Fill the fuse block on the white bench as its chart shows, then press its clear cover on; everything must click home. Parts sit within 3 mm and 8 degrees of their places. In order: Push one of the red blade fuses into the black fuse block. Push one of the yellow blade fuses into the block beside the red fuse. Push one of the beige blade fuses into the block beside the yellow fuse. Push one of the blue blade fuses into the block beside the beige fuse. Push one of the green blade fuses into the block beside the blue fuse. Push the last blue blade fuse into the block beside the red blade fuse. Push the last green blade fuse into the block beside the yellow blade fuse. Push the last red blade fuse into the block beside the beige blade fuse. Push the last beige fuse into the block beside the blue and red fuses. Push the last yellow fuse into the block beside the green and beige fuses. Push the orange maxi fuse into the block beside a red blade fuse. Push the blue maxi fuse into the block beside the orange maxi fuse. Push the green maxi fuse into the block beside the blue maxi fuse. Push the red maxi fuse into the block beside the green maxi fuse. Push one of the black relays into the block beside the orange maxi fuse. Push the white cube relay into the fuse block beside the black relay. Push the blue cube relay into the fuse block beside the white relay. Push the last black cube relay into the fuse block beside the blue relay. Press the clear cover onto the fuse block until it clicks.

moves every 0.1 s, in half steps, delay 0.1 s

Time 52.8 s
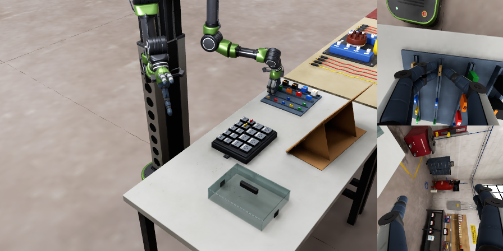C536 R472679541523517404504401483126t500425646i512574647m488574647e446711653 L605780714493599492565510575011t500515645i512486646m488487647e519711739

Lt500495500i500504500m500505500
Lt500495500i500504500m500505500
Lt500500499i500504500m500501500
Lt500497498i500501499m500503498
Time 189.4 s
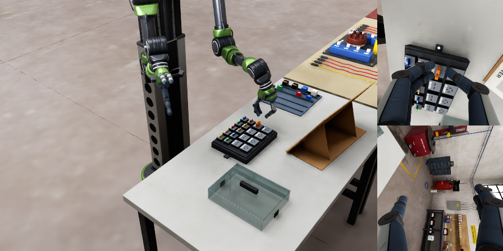C536 R472679541523517404504401483126t500425646i512574647m488574647e446711653 L580760632491599505586511450020t500519645i512482646m488482647e534709717

L586494579500454498500
L586498579500454498500
L584500579500452500500
L583500577502452500500
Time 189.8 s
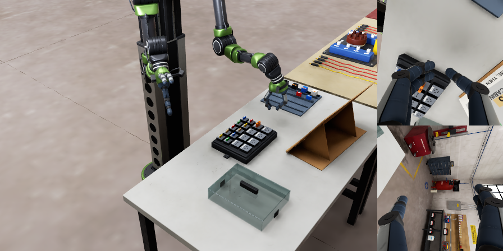C536 R472679541523517404504401483126t500425646i512574647m488574647e446711653 L595759645490599502596510476020t500519645i512482646m488482647e536709720

L583498577502452500500
L585498577501454498500
L586498579501454498500
L585500577501454498500
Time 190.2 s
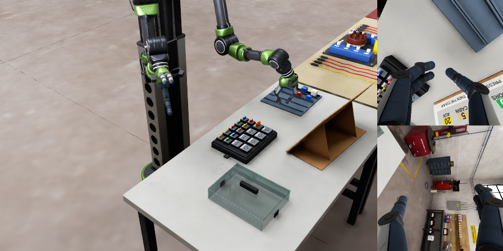C536 R472679541523517404504401483126t500425646i512574647m488574647e446711653 L610759658490599499599510504020t500519645i512482646m488482647e539709721

L583500577500454498500
L583500577500452498500
L583498577502452500500
L583498577502452500500
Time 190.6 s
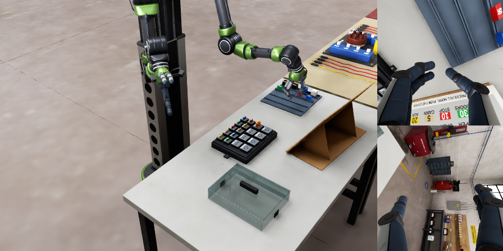C536 R472679541523517404504401483126t500425646i512574647m488574647e446711653 L624759671491600496594510532020t500519645i512482646m488482647e545708721

L584500579502454500500
L583502577501454498500
L583506577501454498500
L581514574501454498500
